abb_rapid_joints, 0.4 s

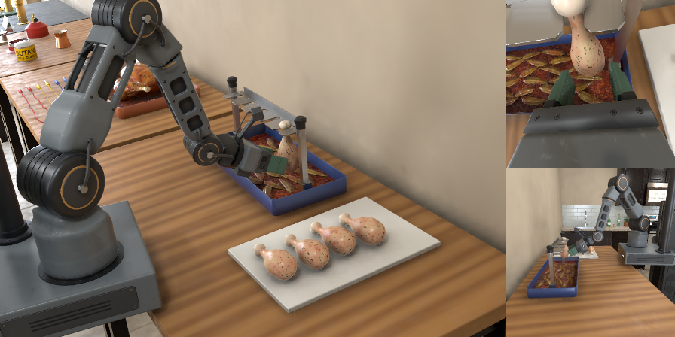R joints -31 35 127 28 -46 -11, 520 203 102, 87 13 -47, 16 -99 3, 58. Torso joints 579. Base. Camera 91 -1060 734, 26 86 -44, 94 -33 -10
MoveAbsJ [-31.0,34.7,127.4,28.2,-45.5,-11.2], vmax, fine, tool0;
g_MoveTo 58.2;
Set_torso [578.9];
Set_base [0.0,0.0,0.0];

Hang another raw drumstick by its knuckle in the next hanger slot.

MoveAbsJ [-23.6,27.8,130.0,16.6,-29.3,-20.2], vmax, fine, tool0;
Set_base [0.2,0.0,0.0];
